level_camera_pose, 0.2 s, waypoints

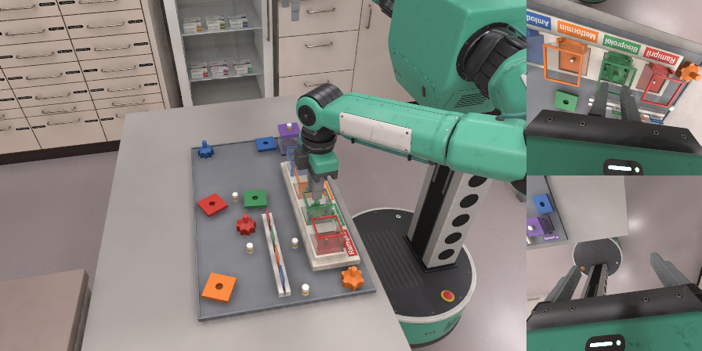R 65 399 1199, 0 100 0, -19 0 98, 110. L 92 595 632, -1 100 0, 25 0 -97, 20. Base. Camera 716, -2 66 75, 100 3 0
R516600550500600500481500598110 L523649408499600500525500403020 B500500500

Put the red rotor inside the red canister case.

L513649407499600500524500403027
